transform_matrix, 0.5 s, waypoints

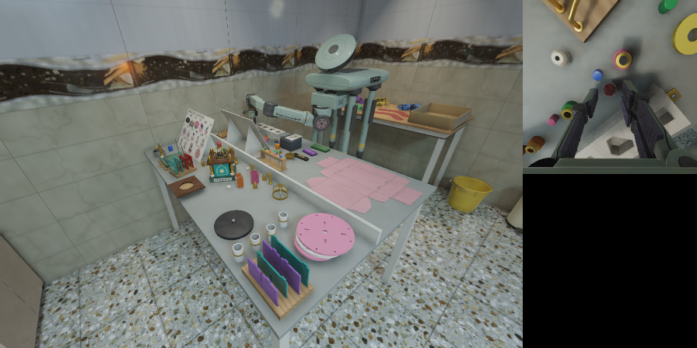R 372 -618 41, 0 0 -100, -70 -71 0, 37. Base. Camera 1434 946 663, -50 -70 -51, -80 60 -4
matrix: 0.710 -0.704 0.000 0.372 -0.704 -0.710 -0.001 -0.618 0.000 0.001 -1.000 0.041; gripper: 0.037
base: 0.000 0.000 0.000

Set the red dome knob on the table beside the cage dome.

matrix: 0.711 -0.703 0.000 0.372 -0.703 -0.711 0.000 -0.617 0.000 0.000 -1.000 0.023; gripper: 0.012
